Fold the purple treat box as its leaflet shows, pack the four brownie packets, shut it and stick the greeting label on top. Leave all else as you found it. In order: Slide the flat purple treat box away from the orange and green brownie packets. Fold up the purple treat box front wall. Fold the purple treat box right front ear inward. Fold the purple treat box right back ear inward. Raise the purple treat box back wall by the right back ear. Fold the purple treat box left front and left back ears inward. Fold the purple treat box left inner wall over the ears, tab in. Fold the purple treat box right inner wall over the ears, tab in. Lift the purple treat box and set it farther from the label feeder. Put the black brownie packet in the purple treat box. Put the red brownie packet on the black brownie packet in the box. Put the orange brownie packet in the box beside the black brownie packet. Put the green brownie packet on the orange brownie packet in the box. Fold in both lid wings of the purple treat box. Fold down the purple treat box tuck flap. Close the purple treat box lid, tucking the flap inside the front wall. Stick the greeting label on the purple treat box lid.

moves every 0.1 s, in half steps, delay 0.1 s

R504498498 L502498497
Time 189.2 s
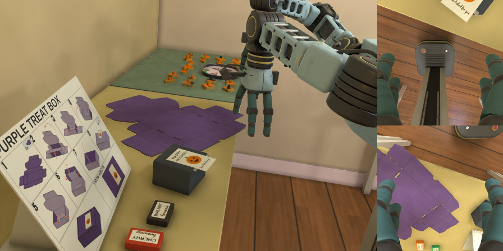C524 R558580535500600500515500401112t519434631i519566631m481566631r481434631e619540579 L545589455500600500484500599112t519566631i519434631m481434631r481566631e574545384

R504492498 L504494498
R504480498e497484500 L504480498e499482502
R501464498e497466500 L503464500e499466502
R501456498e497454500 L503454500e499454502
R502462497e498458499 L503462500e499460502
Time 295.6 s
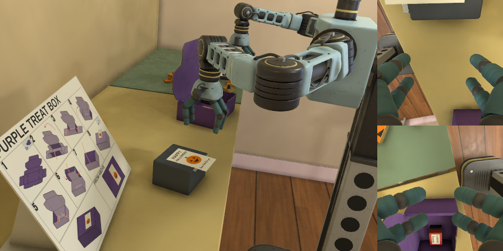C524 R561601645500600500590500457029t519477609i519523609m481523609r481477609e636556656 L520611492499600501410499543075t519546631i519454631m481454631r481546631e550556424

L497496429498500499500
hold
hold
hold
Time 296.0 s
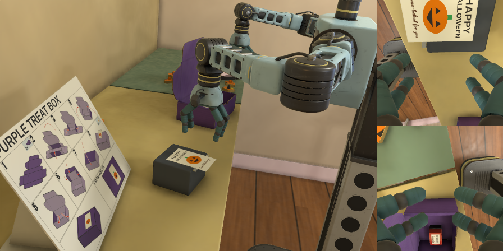C524 R561601645500600500590500457029t519477609i519523609m481523609r481477609e636556656 L519610480500600501410499543075t519546631i519454631m481454631r481546631e561553416

hold
hold
hold
L502500501
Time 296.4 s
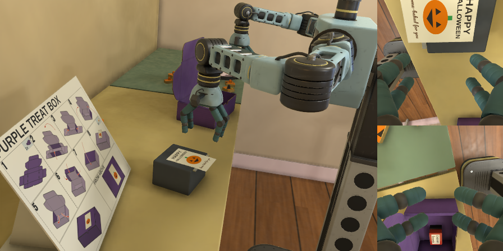C524 R561601645500600500590500457029t519477609i519523609m481523609r481477609e636556656 L519610480500600500410500543075t519546631i519454631m481454631r481546631e561553416

hold
hold
hold
hold
B501501496
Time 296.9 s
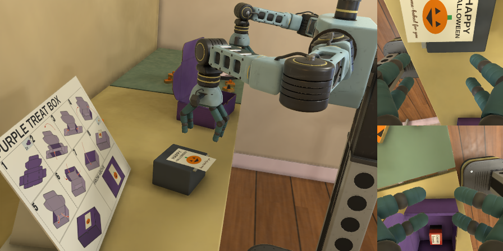C524 R560601645500600500590500457029t519477609i519523609m481523609r481477609e636556656 L519610480500600500410500543075t519546631i519454631m481454631r481546631e561553416

B504503486
B508507470
B513511455
B516514441
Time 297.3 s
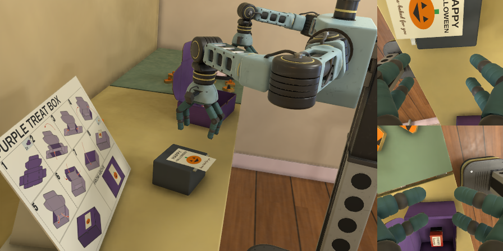C524 R565601648500600500588500452029t519477609i519523609m481523609r481477609e639556655 L514610486500600500412500548075t519546631i519454631m481454631r481546631e555553418

L500500497 B519515432
B521516426
B522517424
B521517426
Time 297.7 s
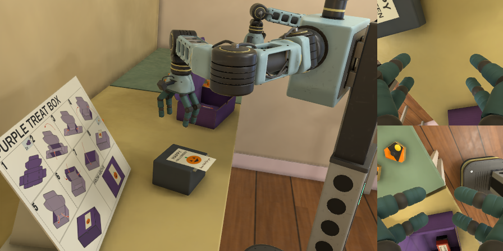C524 R580601655500600500577500436029t519477609i519523609m481523609r481477609e653556649 L499610506500600500423500564075t519546631i519454631m481454631r481546631e528553431

B519515431
B517513441
B513510453
B509507469
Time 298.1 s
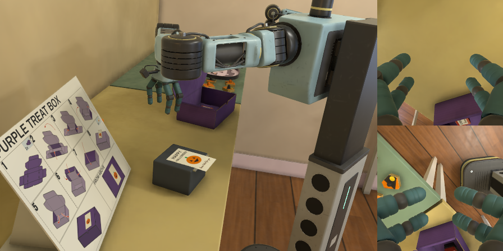C524 R595601659500600500564500423029t519477609i519523609m481523609r481477609e667556639 L488610528500600500436500577075t519546631i519454631m481454631r481546631e501553450

B504504485
hold
hold
hold
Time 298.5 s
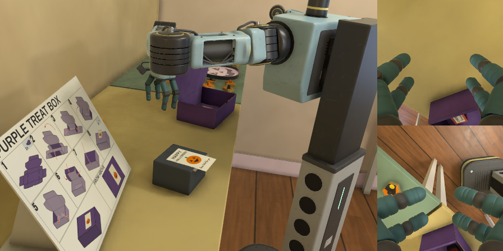C524 R599601660500600500560500420029t519477609i519523609m481523609r481477609e671556635 L486610533500600500440500580075t519546631i519454631m481454631r481546631e494553457

hold
hold
hold
hold
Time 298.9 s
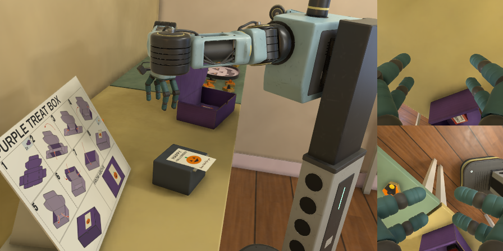C524 R599601660500600500560500420029t519477609i519523609m481523609r481477609e671556635 L486610533500600500440500580075t519546631i519454631m481454631r481546631e494553457

hold
L455508508500512500500t500504501i500496500m500496500r500504500
L409518522500524500500
L368528531500534500500t500503500i500497500
